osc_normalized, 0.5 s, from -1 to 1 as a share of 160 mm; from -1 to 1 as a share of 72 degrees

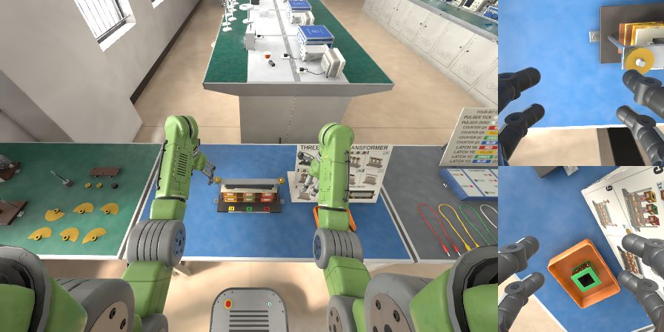R 515 -255 1041, 1 0 -100, 88 -48 1, 69, tips 18 -43 146, 18 43 147, -18 43 147, -18 -43 146. L 529 196 1058, 0 0 -100, -9 -100 0, 69, tips 19 43 147, 18 -43 147, -18 -42 147, -18 42 147. Base. Head 0 52. Camera 108 -1 1677, 61 0 -79, 0 -100 0

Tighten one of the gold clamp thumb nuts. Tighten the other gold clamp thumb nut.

[-0.066, -0.255, -0.011, -0.001, 0.001, 0.037, -0.11, 0.000, 0.000, 0.000, 0.000, 0.000, 0.000, 0.000, 0.000, 0.000, 0.000, 0.000, 0.000, -0.086, 0.379, -0.040, 0.002, -0.001, 0.265, -0.10, 0.000, 0.000, 0.000, 0.000, 0.000, 0.000, 0.000, 0.000, 0.000, 0.000, 0.000, 0.000, 0.000, 0.000, 0.000, 0.000, 0.000]
